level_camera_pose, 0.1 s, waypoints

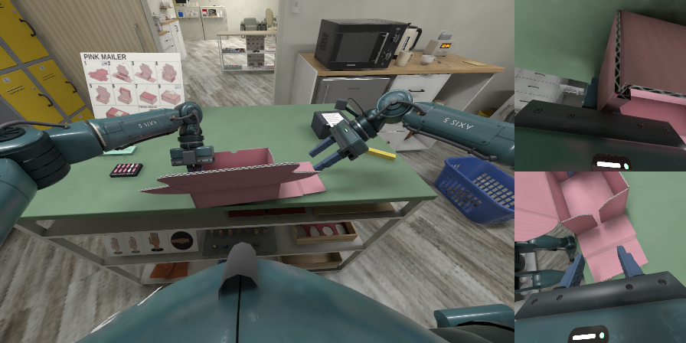R 170 329 372, -68 74 -3, 5 9 99, 60. L -176 398 325, 7 83 -55, 99 -1 11, 10. Base. Head -4 45. Camera 1285, 0 71 70, 100 0 0
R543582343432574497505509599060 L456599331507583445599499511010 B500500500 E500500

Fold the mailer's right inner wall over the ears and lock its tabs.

R542582344440580503530520593060 L456601330506581441600500510000 E499500
